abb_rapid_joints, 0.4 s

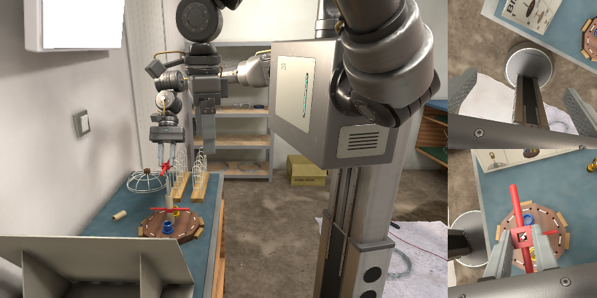R joints 74 53 -76 120 -66 -2 -102, 469 -201 1091, 12 50 -86, 97 -23 0, 24. L joints 136 25 -108 131 -63 33 -163, 380 160 1285, 0 0 -100, 0 -100 0, 110. Torso joints 893. Base. Camera 441 682 1451, -17 -92 -34, -98 19 -1
T_ROB_R: MoveAbsJ [73.9,52.6,-75.5,120.5,-66.0,-1.5,-102.1], vmax, fine, tool0;
T_ROB_R: g_MoveTo 24.3;
T_ROB_L: MoveAbsJ [136.5,25.3,-108.4,131.3,-63.4,32.8,-162.9], vmax, fine, tool0;
T_ROB_L: g_MoveTo 110.0;
Set_torso [893.3];
Set_base [0.0,0.0,0.0];

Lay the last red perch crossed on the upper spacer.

T_ROB_R: MoveAbsJ [70.1,52.3,-77.3,118.2,-62.6,-4.5,-106.3], vmax, fine, tool0;
T_ROB_R: g_MoveTo 0.3;
T_ROB_L: MoveAbsJ [136.4,25.3,-108.4,131.4,-63.4,32.7,-162.9], vmax, fine, tool0;
